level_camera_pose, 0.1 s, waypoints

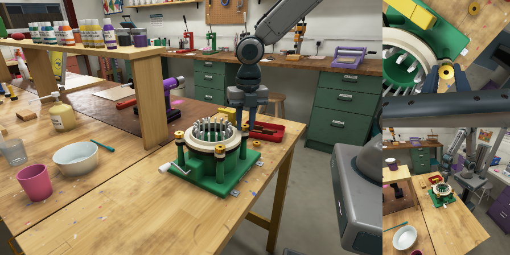R 153 310 623, 0 100 0, 100 0 4, 26. Camera 1312, -2 44 90, 100 4 0
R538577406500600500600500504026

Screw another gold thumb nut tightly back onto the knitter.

R538577406500600500588500452000
